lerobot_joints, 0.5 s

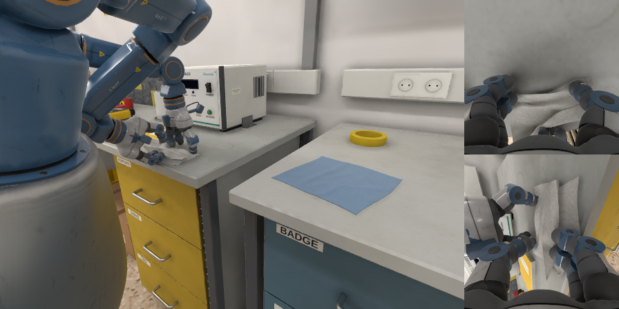R joints 19 79 31 115 43 -103 151, 481 -159 920, 59 -61 -53, -37 37 -85, 24, tips 0 -24 116, 15 22 117, -15 22 117. L joints -19 103 54 33 100 -69 -89, 544 -224 904, 9 -8 -99, -81 -59 -2, 74, tips 0 49 116, 15 -47 117, -15 -48 117. Torso joints 298. Camera -198 -318 1135, 93 -7 -35, -9 -100 -4
{"right_j1.pos": 18.5, "right_j2.pos": 79.4, "right_j3.pos": 31.0, "right_j4.pos": 115.0, "right_j5.pos": 43.4, "right_j6.pos": -102.7, "right_j7.pos": 150.8, "right_grip.pos": 21, "right_thumb_x.pos": 0.0, "right_thumb_y.pos": -24.4, "right_thumb_z.pos": 115.6, "right_index_x.pos": 15.3, "right_index_y.pos": 22.1, "right_index_z.pos": 117.1, "right_middle_x.pos": -15.0, "right_middle_y.pos": 22.3, "right_middle_z.pos": 117.4, "left_j1.pos": -19.3, "left_j2.pos": 102.9, "left_j3.pos": 53.7, "left_j4.pos": 32.6, "left_j5.pos": 100.2, "left_j6.pos": -69.0, "left_j7.pos": -89.0, "left_grip.pos": 65, "left_thumb_x.pos": 0.0, "left_thumb_y.pos": 49.3, "left_thumb_z.pos": 115.8, "left_index_x.pos": 15.0, "left_index_y.pos": -47.0, "left_index_z.pos": 117.3, "left_middle_x.pos": -15.0, "left_middle_y.pos": -47.7, "left_middle_z.pos": 117.4, "t1.pos": 297.7}

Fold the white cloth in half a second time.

{"right_j1.pos": 18.5, "right_j2.pos": 80.2, "right_j3.pos": 30.5, "right_j4.pos": 114.4, "right_j5.pos": 43.0, "right_j6.pos": -102.4, "right_j7.pos": 151.1, "right_grip.pos": 30, "right_thumb_x.pos": 0.0, "right_thumb_y.pos": -23.8, "right_thumb_z.pos": 115.5, "right_index_x.pos": 14.3, "right_index_y.pos": 34.0, "right_index_z.pos": 119.7, "right_middle_x.pos": -15.2, "right_middle_y.pos": 31.8, "right_middle_z.pos": 120.3, "left_j1.pos": -13.8, "left_j2.pos": 97.2, "left_j3.pos": 52.1, "left_j4.pos": 47.6, "left_j5.pos": 98.6, "left_j6.pos": -68.5, "left_j7.pos": -81.1, "left_grip.pos": 64, "left_thumb_x.pos": 0.0, "left_thumb_y.pos": 49.3, "left_thumb_z.pos": 115.9, "left_index_x.pos": 15.0, "left_index_y.pos": -46.9, "left_index_z.pos": 117.2, "left_middle_x.pos": -15.0, "left_middle_y.pos": -47.2, "left_middle_z.pos": 117.5, "t1.pos": 297.3}
